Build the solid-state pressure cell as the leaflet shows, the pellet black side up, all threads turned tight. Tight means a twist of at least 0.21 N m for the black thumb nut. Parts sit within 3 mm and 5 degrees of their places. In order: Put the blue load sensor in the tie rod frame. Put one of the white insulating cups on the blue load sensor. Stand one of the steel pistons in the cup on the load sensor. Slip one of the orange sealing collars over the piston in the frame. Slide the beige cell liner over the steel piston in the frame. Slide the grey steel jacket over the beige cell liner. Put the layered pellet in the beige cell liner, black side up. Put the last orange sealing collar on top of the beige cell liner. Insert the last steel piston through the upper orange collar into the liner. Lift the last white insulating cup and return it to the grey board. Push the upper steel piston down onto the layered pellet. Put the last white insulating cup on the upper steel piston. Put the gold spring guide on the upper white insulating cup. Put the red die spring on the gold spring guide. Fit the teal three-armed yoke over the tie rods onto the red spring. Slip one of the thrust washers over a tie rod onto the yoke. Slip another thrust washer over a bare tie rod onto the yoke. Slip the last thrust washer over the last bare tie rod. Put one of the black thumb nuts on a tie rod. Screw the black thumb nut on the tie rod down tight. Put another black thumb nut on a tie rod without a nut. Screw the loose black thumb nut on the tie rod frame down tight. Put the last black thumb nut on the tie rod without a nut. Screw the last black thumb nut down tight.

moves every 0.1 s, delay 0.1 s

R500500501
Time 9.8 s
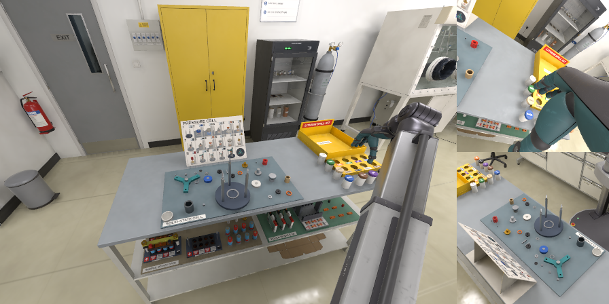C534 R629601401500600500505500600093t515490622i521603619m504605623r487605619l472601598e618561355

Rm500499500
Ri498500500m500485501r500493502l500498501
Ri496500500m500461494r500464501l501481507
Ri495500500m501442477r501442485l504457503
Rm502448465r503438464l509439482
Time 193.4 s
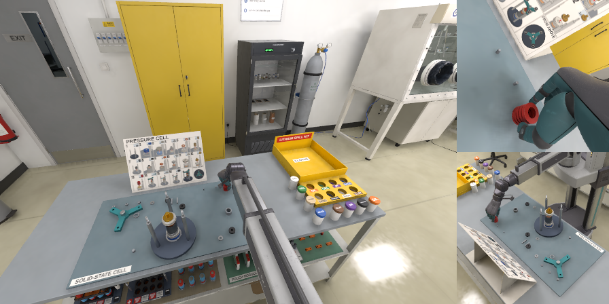C534 R493679427514598510443500582022t515518622i515575623m506536586r492531577l483532568e510628377

Ri500505500l499501502
Ri500501500l500501503
Rl500500502
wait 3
Ri500505500
Rt500504500i500501500
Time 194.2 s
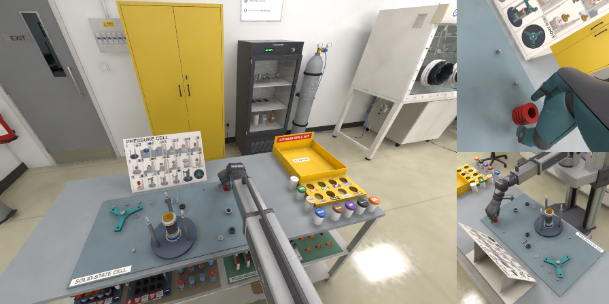C534 R493679427514598510443500582027t515516622i515579623m506536587r492531578l482532570e510628377

hold
hold
Rt500502500
hold
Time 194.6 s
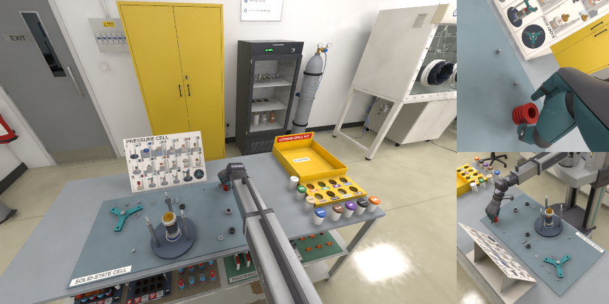C534 R493679427514598510443500582024t515519622i515581623m506536586r492531578l482532570e510628377

Rt500497500i500504500
Rt500502499i500498500m500500499r500500498l501500500
Rt500499500i500503500r500500499
Rt500503500i500499500l500500501
Rt500503500i500498500
Ri500498500m500500501
Rt500503500i500497500
Rt500498500
Ri500498500
hold
Ri499499500
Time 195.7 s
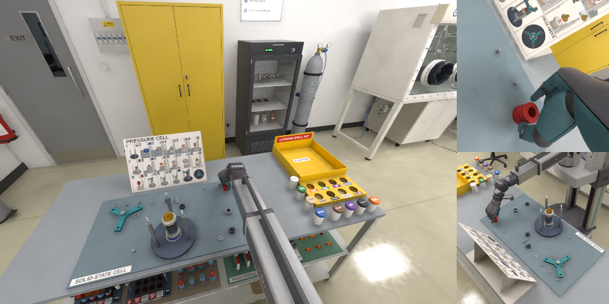C534 R493679427514598510443500582021t515521622i515578623m506536587r492531578l482532570e510628377

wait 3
Ri500501500
Rt501505499m500500499l501500500
Rt500501500i500505500
Rt500503500i500501500
Rt500503500l500501500
Rt500504500i500499500
Rt500499500m500500501
hold
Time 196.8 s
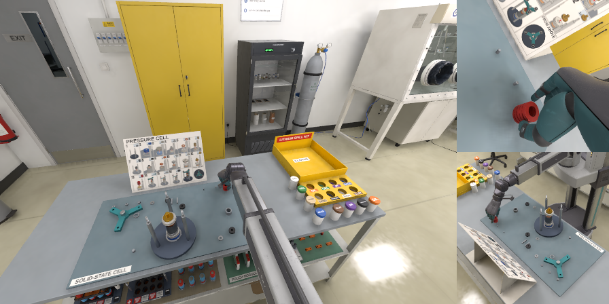C534 R493679427514598510443500582020t515523622i515579623m506536587r492531578l481532570e510628377

hold
Ri500499500
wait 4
Ri500504500
Rt500506499i500498500m500499498r500500499l501500500
Rt500502500i500502500m500500499r499500500l501500501
Rt500504500i500499500
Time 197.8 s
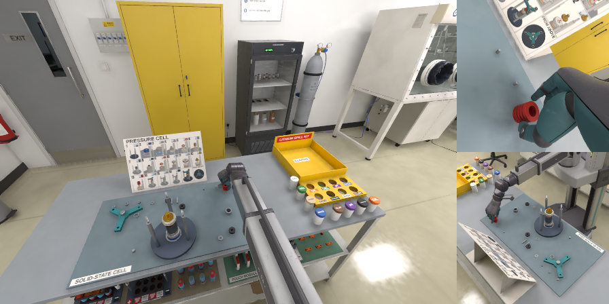C534 R493679427514598510443500582018t515524622i515579623m506536586r491531578l482532570e510628377

Rt500498501m500500501
Rt500498500
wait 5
Rt500499500
hold
Rt500504499m500500499r501500499l501500500
Rt501510498i501494500m500499496r501499496l501499497
Rt501514497i501489500m500498496l502499496
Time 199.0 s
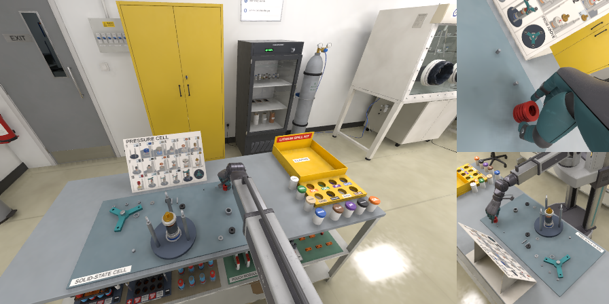C534 R493679427514598510443500582017t515525621i515577623m506536586r492531578l482532570e510628377

Rm500498496r500499496
Rt501514497i501487498m500498496r500499496l502500496
Rt501514497i501486497m500498496r500499496l502499496
Rt501515497m500499496r500499496
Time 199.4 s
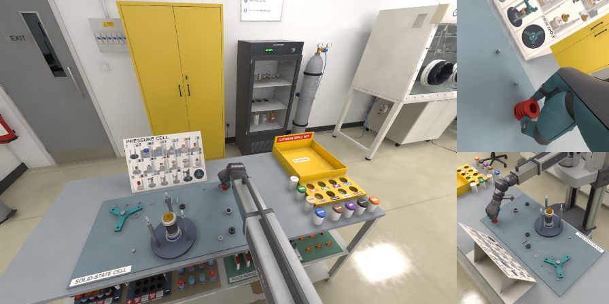C534 R493679427514598510443500582007t515531621i516572623m506534582r492530574l483531565e510628377

Rm500499496r500499496l501499496
Rt501513496i501486498m500499496r500499496l501500496
R500491498m500499496r500499496
R497480495m500499496r500499496l500500498
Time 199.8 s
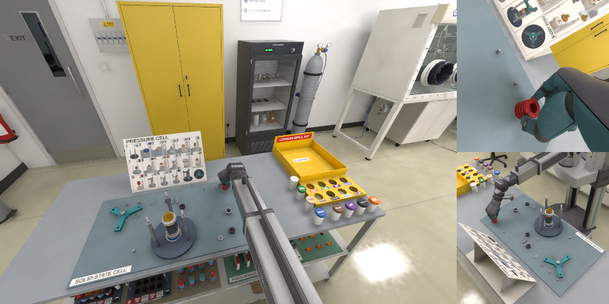C534 R493678427514598510443500582006t515532622i515573623m506532577r492529569l484530560e510627377

R490471486i502485498m500499496r500499496l500500498
R482467476
R477469468m500500497r500500497l500501499
R474471465
